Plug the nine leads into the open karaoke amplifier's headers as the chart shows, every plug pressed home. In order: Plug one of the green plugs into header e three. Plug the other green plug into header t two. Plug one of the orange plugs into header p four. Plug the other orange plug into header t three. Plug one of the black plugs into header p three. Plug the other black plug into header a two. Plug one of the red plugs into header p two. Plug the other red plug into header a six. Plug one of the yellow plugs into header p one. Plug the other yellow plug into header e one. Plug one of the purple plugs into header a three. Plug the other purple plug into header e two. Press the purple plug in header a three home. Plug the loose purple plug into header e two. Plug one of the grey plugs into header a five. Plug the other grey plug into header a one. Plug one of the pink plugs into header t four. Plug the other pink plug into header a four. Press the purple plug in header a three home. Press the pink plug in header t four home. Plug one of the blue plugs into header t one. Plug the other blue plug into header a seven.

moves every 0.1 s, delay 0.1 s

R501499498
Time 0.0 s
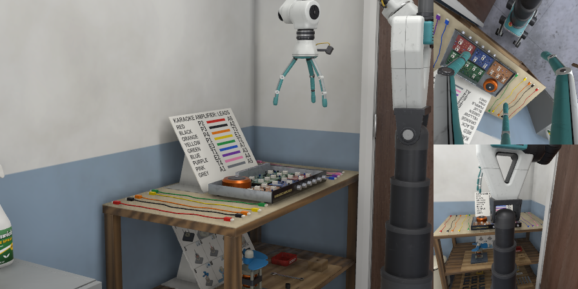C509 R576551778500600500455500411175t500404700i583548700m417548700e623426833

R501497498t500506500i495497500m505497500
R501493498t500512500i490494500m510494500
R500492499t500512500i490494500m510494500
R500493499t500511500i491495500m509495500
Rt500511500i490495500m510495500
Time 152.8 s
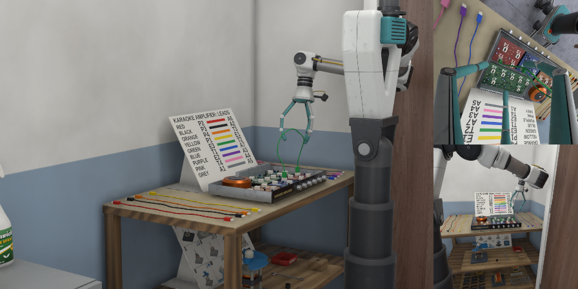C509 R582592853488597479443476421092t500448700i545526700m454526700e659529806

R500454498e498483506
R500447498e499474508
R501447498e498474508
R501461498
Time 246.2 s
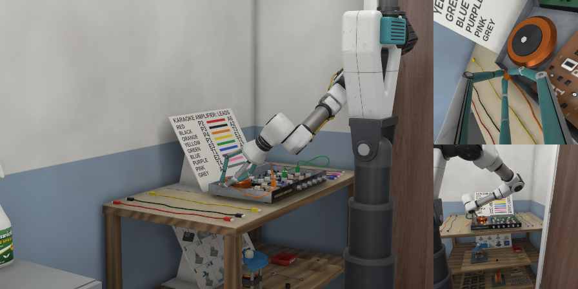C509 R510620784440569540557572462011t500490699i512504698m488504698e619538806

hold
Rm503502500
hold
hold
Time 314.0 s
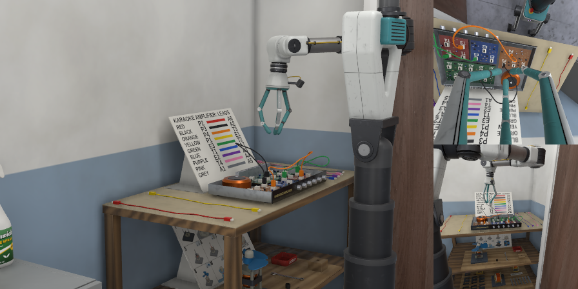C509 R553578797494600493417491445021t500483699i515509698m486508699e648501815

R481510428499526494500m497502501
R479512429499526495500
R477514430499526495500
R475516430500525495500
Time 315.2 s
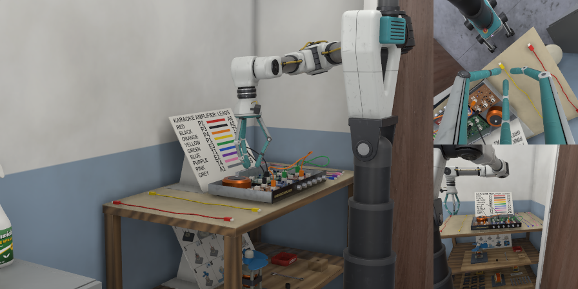C509 R528597733506600494403507524025t500481699i516509699m484509699e587517802

R466537445501519497500e455527456
R468540449502518498500
R475542459502514499500
R482541471501510499500
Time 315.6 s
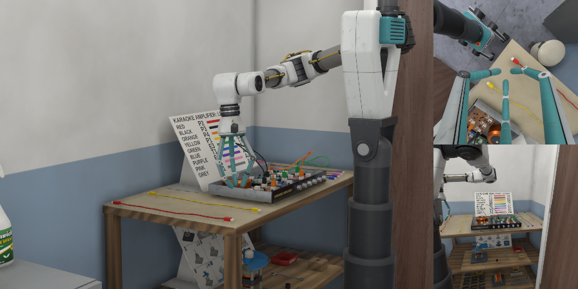C509 R516609715509599494411511544025t500481699i516509699m484509699e570526787

R491535484
R496528493
R500517497500501501500
hold
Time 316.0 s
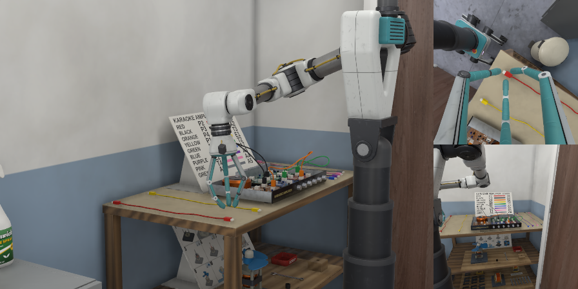C509 R512621708510599494415512552025t500481699i516509699m484509699e566533779

hold
hold
hold
R500499499
hold
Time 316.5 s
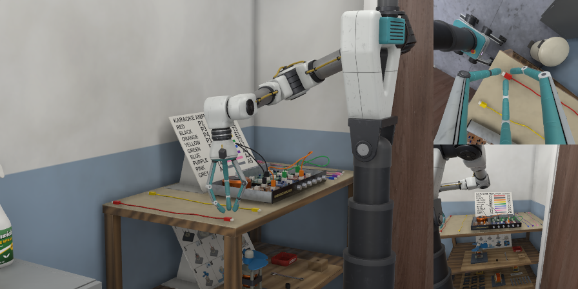C509 R512623708509599494415511552025t500481699i516509699m484509699e566535779

hold
R498503503500499499500t500502499i497498499m503498499
R497508507500498498500t500504499i495497498m505497498
R496512511499497497500t500501500i498499500m502499500
R496513511499497497500t500502500i497498500m503499500
R497513509t500498501i503502501m497502501
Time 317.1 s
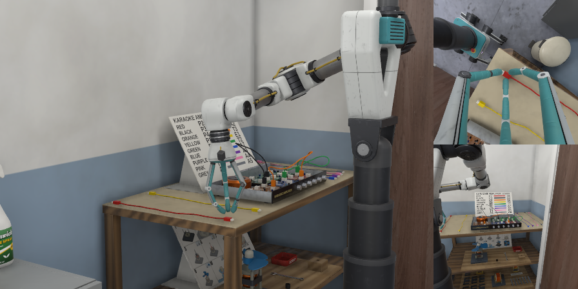C509 R511625710511599494415513551017t500484698i512507698m487507698e566535779

R498512504
R500511501
R500508499
hold
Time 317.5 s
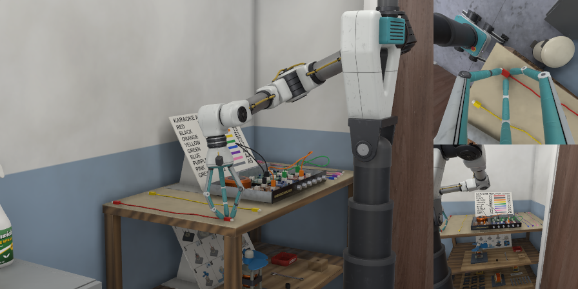C509 R510629713513599493414515549023t500482699i515509699m485509699e566537778

hold
R500501499
Rt500501500i499499501m501499501
Rt500501500i497498501m503498501
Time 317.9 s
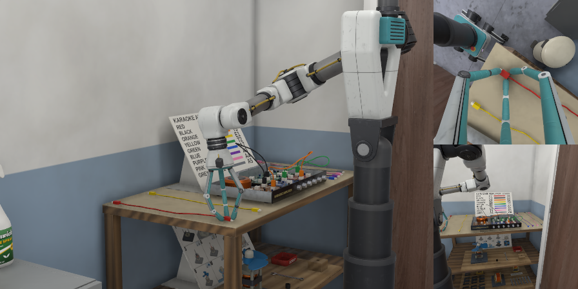C509 R510631713513599493414515549024t500481700i515509699m485509699e567537778

Ri496498500m504498500
Rt500501500i495497500m505497500
Ri495497500m505497500
Rt500502499i498499499m502499499
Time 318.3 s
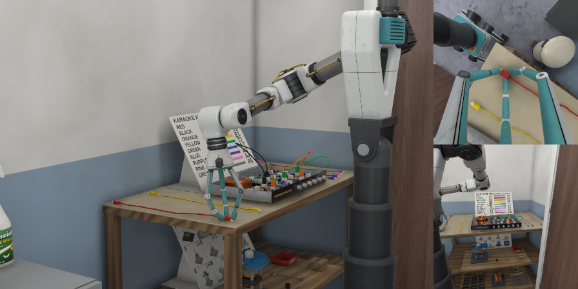C509 R510631713513599493414515549020t500480700i512507700m487507700e567537778

Rt500506498i494497497m506497497
hold
Rt500505499
hold
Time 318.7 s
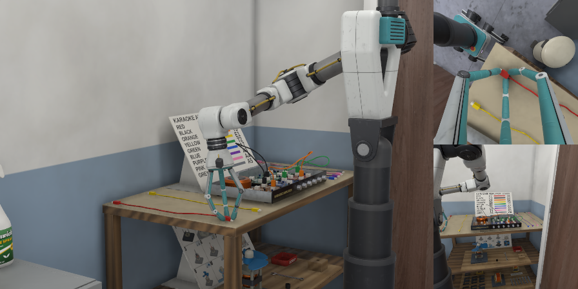C509 R510631713513599493414515549018t500481699i511506699m488507699e567537778

hold
R500497499t500509498i491495497m509495497
R500494499i490495496m511494496
R500490499i489494496e497492502
R500487499t500506498
R500485499
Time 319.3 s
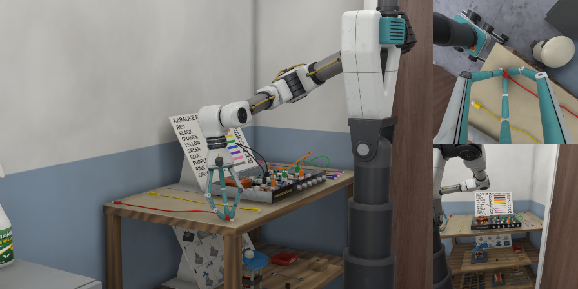C509 R510629713513599493414515549013t500487698i511504699m489505699e567537778

R501485498
R501489498
hold
R500497499
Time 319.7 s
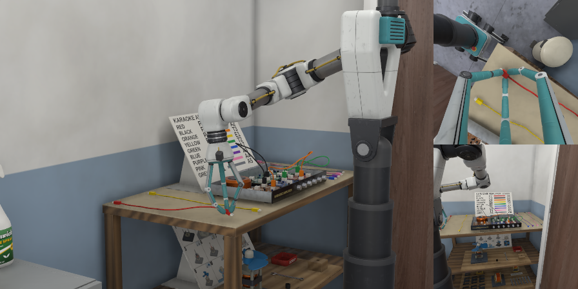C509 R510625712513599493414514549013t500487698i511504699m489505699e566534779

hold
hold
hold
R502492505500496500500
R505484513499491500500
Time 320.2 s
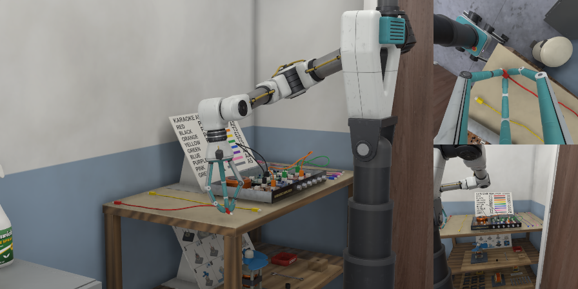C509 R510625713513599493414515549013t500487698i511504699m489505699e566534779

R509479527498482501500
R513479538496474501500
R518481547496467502500m511497496
R522482550495463502500
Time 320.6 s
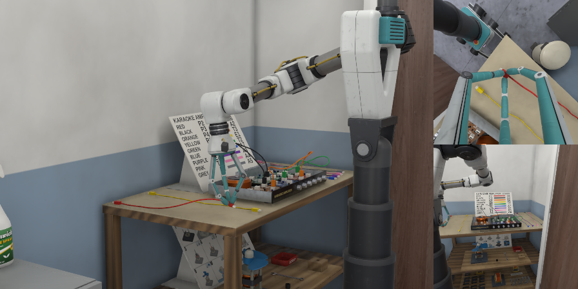C509 R513619720513599494407515534010t500490697i511502699m488503699e570530785

R527483549495460502500e536477537
R530484546495459502500e538477535
R532485544495458502500e539478532
R535486541495458502500e542480530
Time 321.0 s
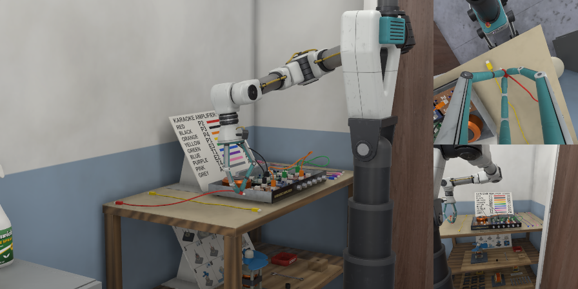C509 R521614736513599493401512492009t500490697i511502699m489503699e581523797

R538486539495458502500
R542487536495458502500
R546487533495458502500
R548489530495458503500
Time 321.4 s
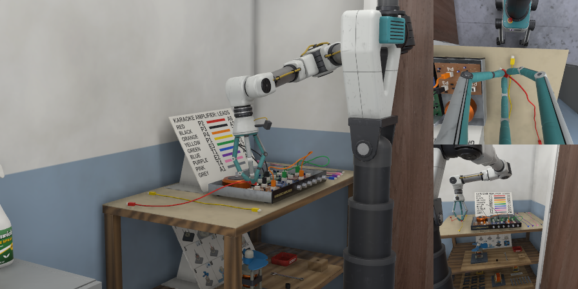C509 R533610749513599494416507447009t500490697i511502699m489503699e595517806

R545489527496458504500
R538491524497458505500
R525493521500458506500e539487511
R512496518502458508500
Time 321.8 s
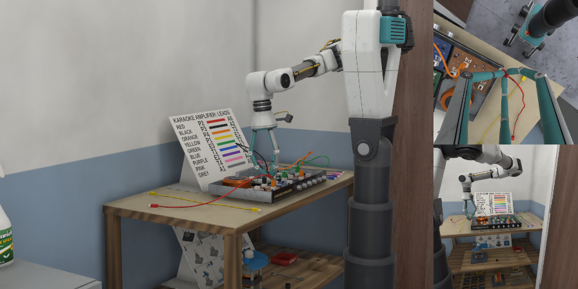C509 R547607759511599494449501414009t500490697i511502699m489503699e613512813

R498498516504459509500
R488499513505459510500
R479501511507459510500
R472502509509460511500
